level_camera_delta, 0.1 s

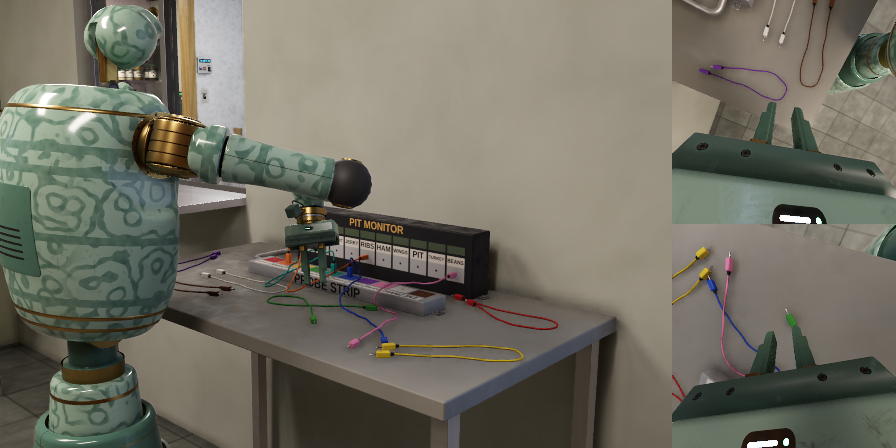R -45 401 1577, 8 90 -44, -98 16 15, 23. L -512 227 2008, 25 96 -15, -52 0 -86, 23. Base. Camera 1311, 0 18 98, 100 0 0

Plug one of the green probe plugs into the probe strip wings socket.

R498517493495485509500 L500500500 B500500500
